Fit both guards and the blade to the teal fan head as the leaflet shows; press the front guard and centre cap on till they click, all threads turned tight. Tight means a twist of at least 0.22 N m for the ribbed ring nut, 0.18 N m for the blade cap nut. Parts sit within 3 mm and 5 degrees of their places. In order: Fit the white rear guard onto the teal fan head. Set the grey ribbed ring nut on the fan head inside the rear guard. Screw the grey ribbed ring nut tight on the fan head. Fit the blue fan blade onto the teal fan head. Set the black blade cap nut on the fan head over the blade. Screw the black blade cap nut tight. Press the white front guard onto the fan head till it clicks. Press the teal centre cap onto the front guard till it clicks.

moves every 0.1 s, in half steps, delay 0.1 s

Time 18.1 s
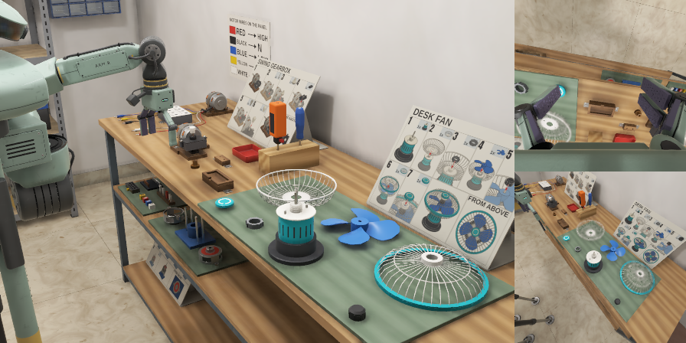C522 R426628636500600500436500577120e341587614

hold
B500499500
B501496500
B503491500
B504486500
B505482500
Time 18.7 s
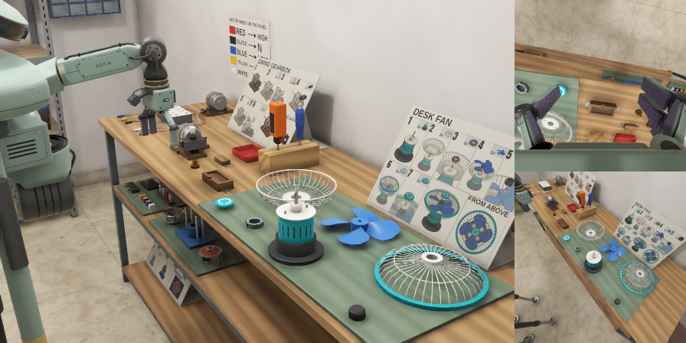C522 R427628635500600500436500577120e343587613

B507478500
B508473501
B509470501
B510467501
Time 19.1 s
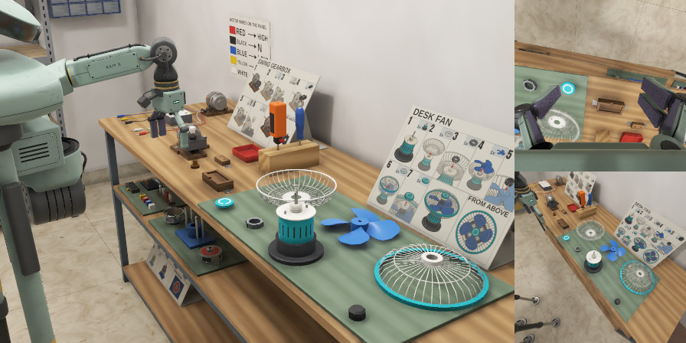C522 R436628629500600500436500577120e351587607

B510465500
B511462500
B512460500
B512458501
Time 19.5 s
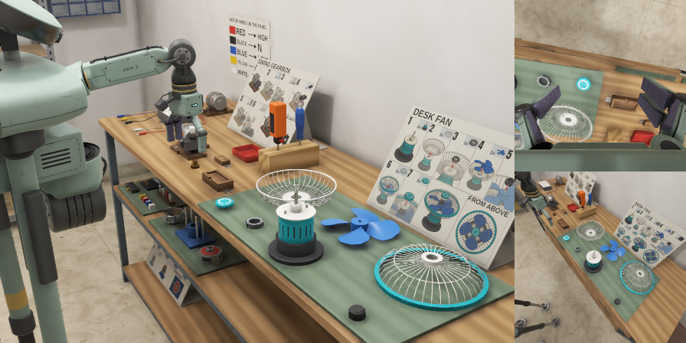C522 R449628620500600500436500577120e364587599

B512458501
B513458501
B513456500
B513456500
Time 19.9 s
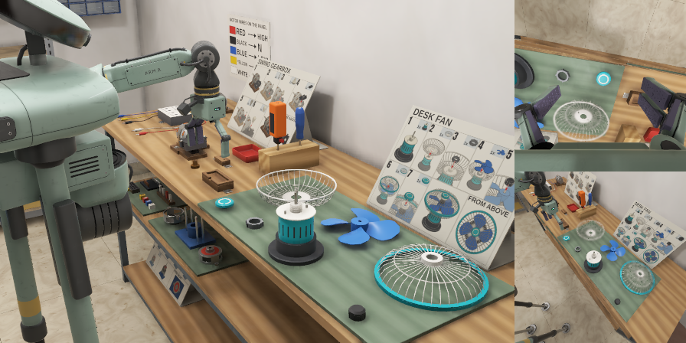C522 R465628610500600500436500577120e380587588

B513457501
B512460501
B511462500
B511463500
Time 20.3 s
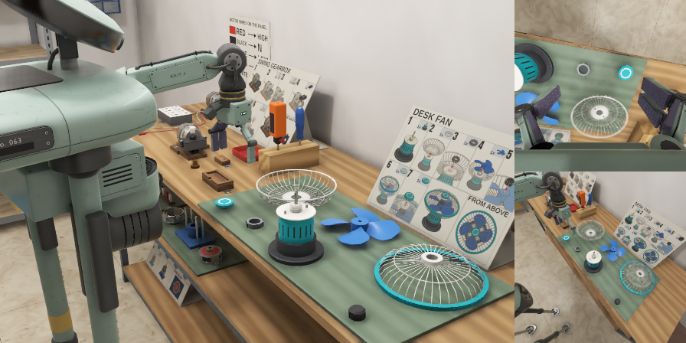C522 R481628599500600500436500577120e396587577

B510466501
B509469501
B508472500
B507476500
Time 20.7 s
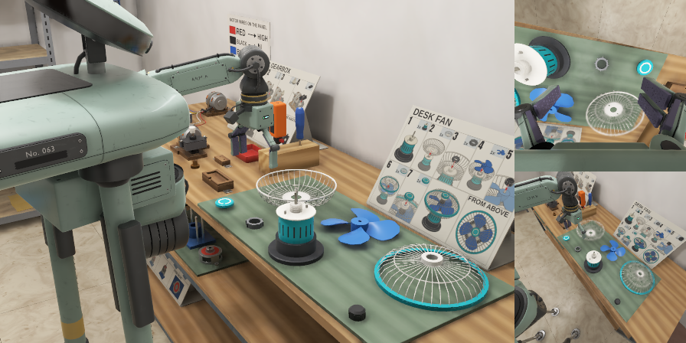C522 R494628591500600500436500577120e409587568

B506480500
B505484500
B503489500
B502493500
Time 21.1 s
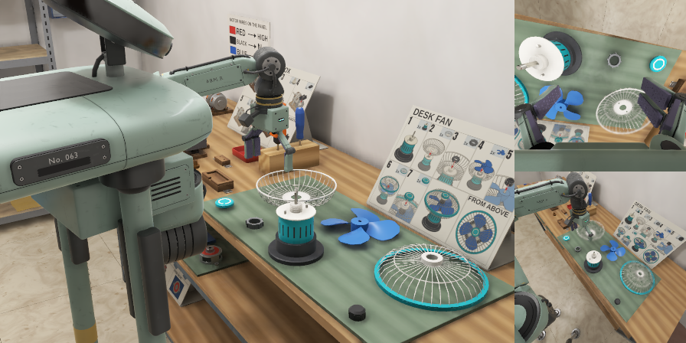C522 R502628586500600500436500577120e417587563

hold
hold
hold
hold
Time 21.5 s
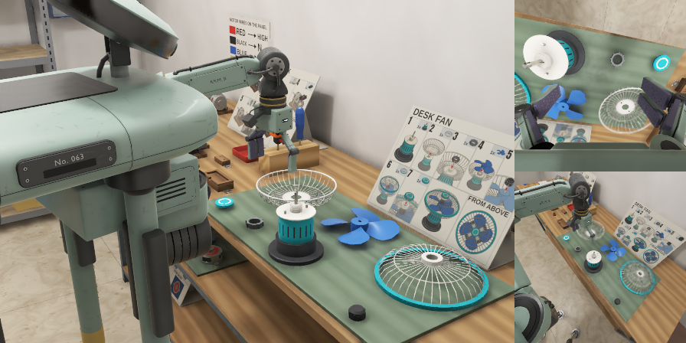C522 R503628585500600500436500577120e418587562

hold
E503502
E521515
E549534
E574551
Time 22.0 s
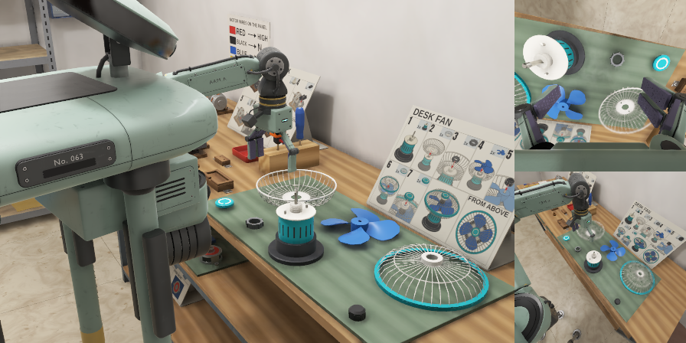C522 R503628585500600500436500577120e418587562

E581556
E565545
hold
hold
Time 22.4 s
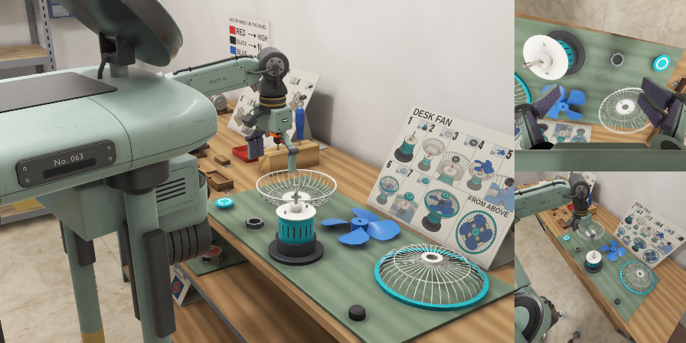C522 R503628585500600500436500577120e418587562

hold
hold
hold
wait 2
R495490517499494499460
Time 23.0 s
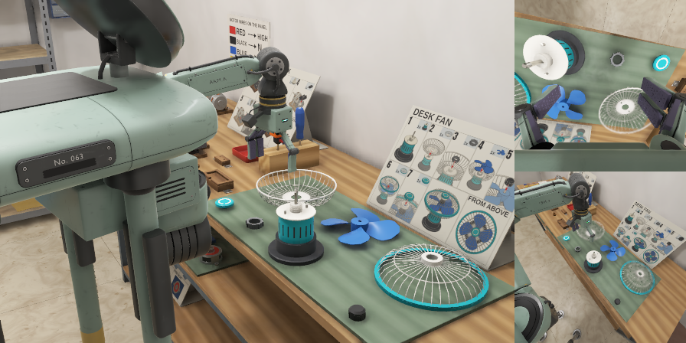C522 R503628585500600500436500577120e418587562

R489482537496488496460
R484496563493478493460
R479518582491472492460e493522507
R478530587490468490460e493526507
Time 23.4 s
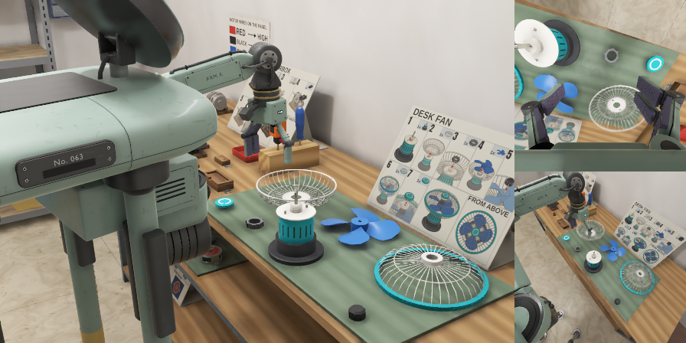C522 R501627595504600496427506568106e418589563

R476534583491468489460e492532509
R478538581493466487460e493536510
R480540578495466487460e496532510
R480542578495466487460e495536509
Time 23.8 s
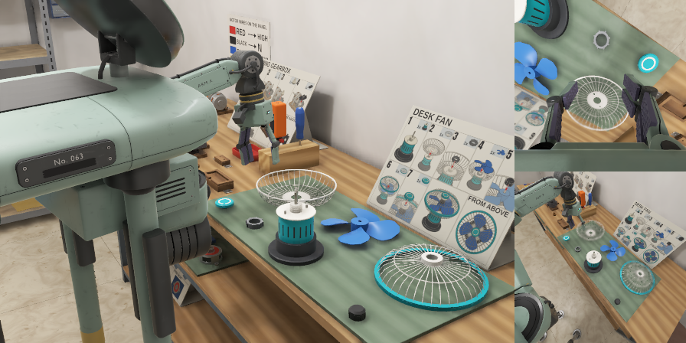C522 R495634613515599491413517547069e417596565

R479542580495468487465e499536510
R479546582497468486500e502534510
R481546581498470487500
R485540568500476489500
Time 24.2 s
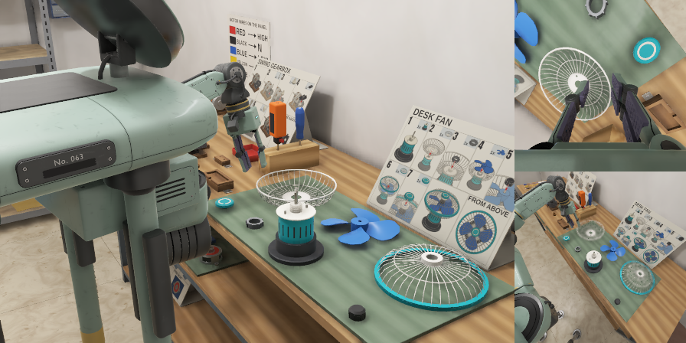C522 R490644630526596492407527524033e417603567

R490528548501484493500
R495514526503492497500
hold
hold
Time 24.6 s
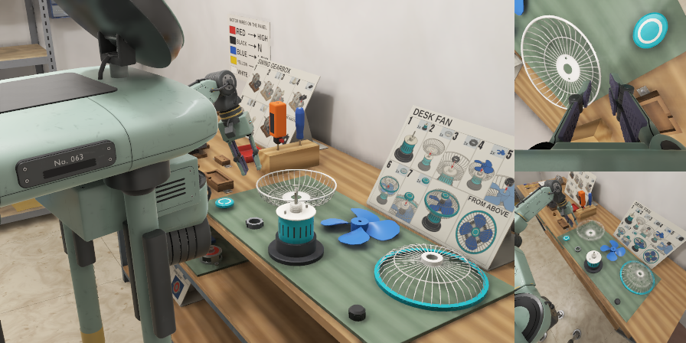C522 R488649639531595495406532514030e419609569

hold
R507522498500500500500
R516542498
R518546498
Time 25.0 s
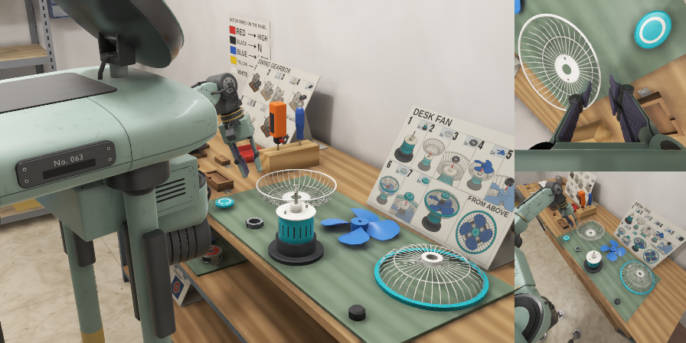C522 R489652639531595495406532515030e418610569

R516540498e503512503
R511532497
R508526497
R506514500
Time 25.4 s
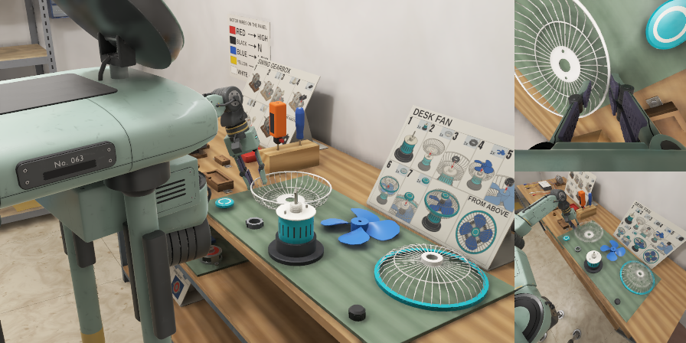C522 R492660639531595495406531515030e419613570

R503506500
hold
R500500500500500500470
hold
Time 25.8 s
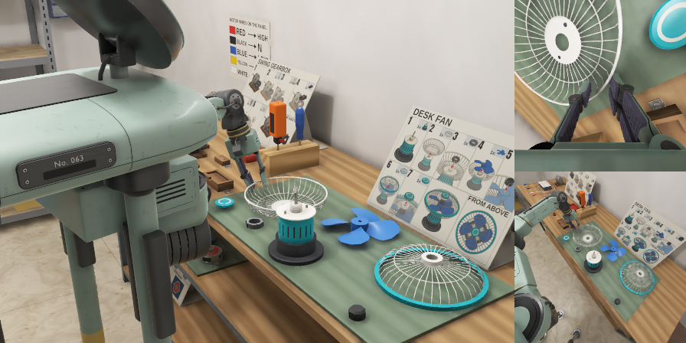C522 R493662639531595495406532515030e419614570

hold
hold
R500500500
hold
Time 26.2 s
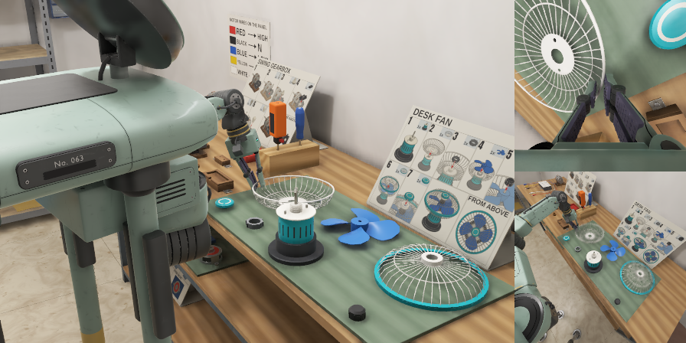C522 R493662639531595495406532515008e419614570

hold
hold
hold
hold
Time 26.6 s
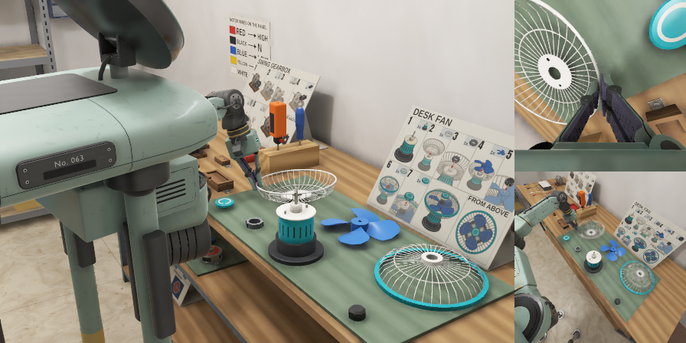C522 R493662639531595495406531515003e419614570

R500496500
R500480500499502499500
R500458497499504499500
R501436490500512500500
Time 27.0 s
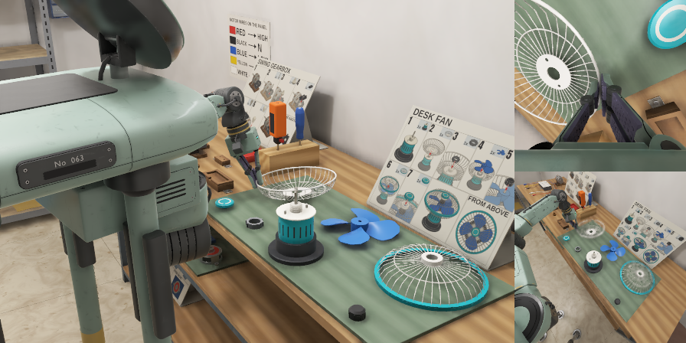C522 R493659639531595495406531516003e420614570

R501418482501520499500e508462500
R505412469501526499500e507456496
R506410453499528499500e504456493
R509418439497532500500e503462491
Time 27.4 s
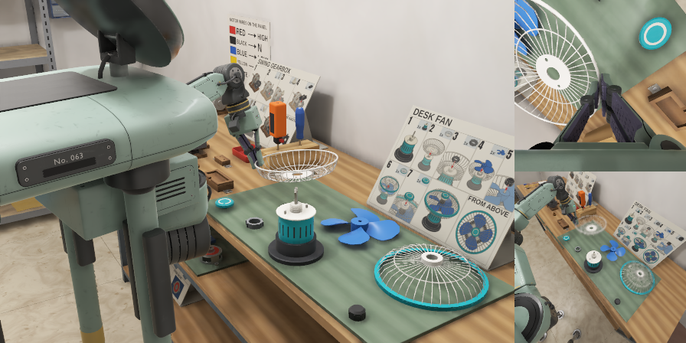C522 R493642633530595491410531530003e421606570

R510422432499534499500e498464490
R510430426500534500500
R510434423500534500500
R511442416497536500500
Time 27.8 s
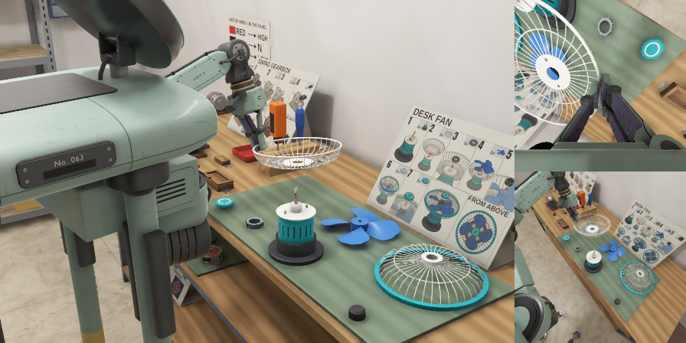C522 R496625618526595484420531552003e420598567

R512448412497536500500e493480490
R512454409497534500500e493480490
R513460405497532500500e493484490
R513476405497530500500e493492493
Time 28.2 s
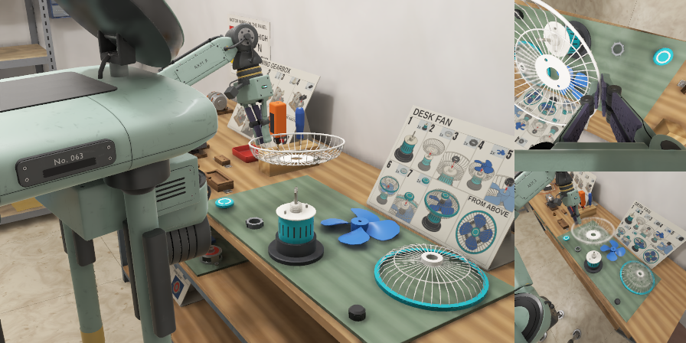C522 R499614599521595477436531571003e419593565

R512490412496526499500e489500495
R508508433497518497500
R505522460499512499500
R502520483
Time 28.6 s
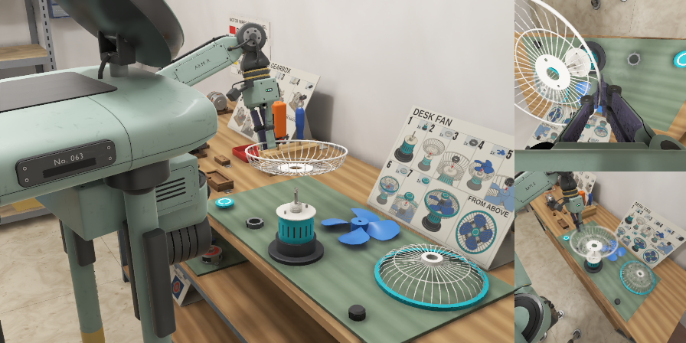C522 R501614582517595474449531581003e416593564

R500508497497502500500
R500500500
hold
R499500499499496499500
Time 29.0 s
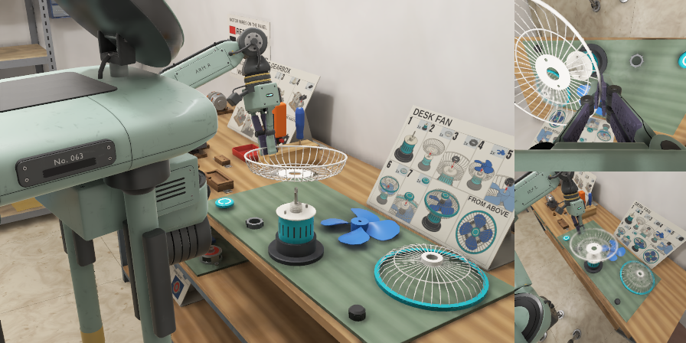C522 R501615581516595473451531581003e416594564

R493500487499484499500
R488498475500470497500
R485498469501464499500e454486467
R484498468501464499500e451484461
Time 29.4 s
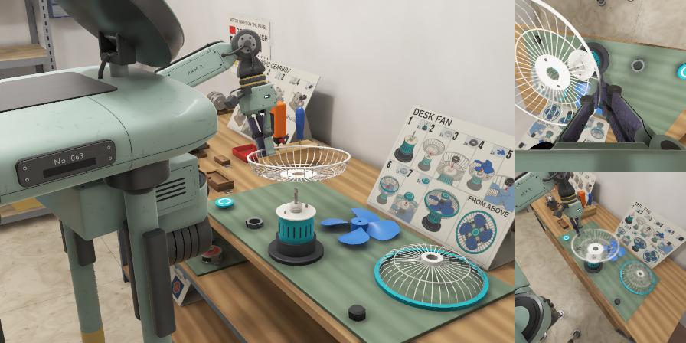C522 R500615577521595477439531573003e412594562

R484498468500464497500e454488461
R482500469500464497500e455488460
R482500469499464499500
R484498468499464499500
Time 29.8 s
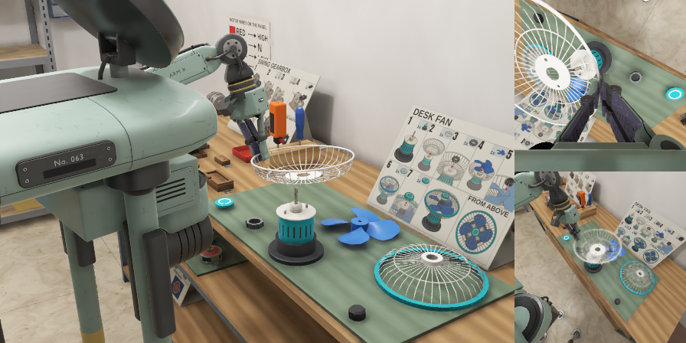C522 R496616570527595485421531554003e401591552

R485498469500464497500e464496463
R484498471500464497500e467512474
R482500469500464497500e468510472
R484500468501462499500e468494461
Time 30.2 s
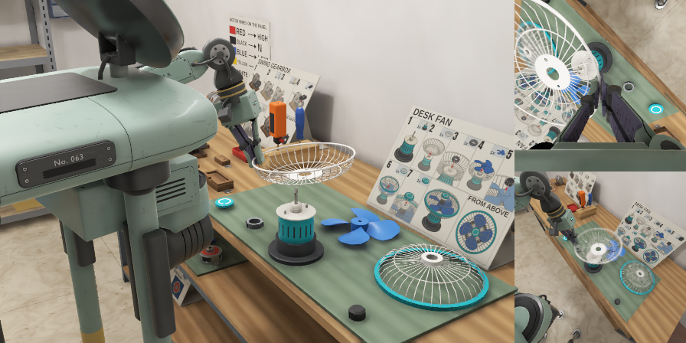C522 R493615564531595493411532533003e393590544

R485498469501464499500e472484454
R482498469500464497500e475496462
R482500469500464497500e477510475
R485500472500468497500e481504474
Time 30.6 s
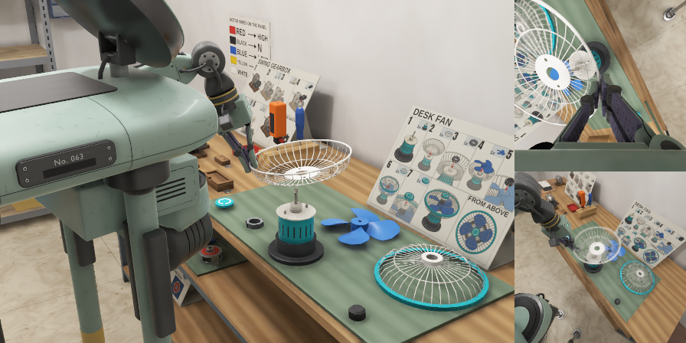C522 R489615557533594505406533504003e387588535

R491500483499480499500e490496479
Re497498492
R500500500
hold
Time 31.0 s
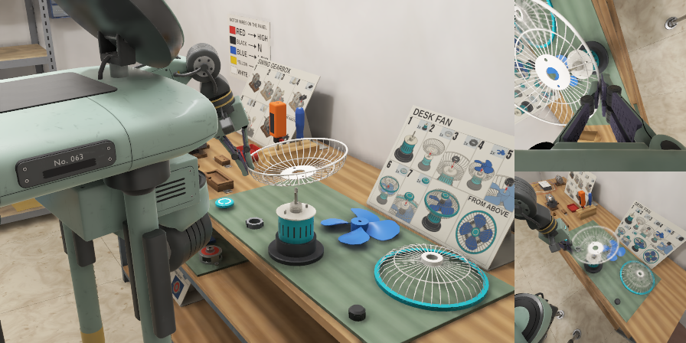C522 R488615554533594508406533492003e384588531

R499498501501502499500
R500498514501514501500
R501500528501526501500
R502500535501532501500
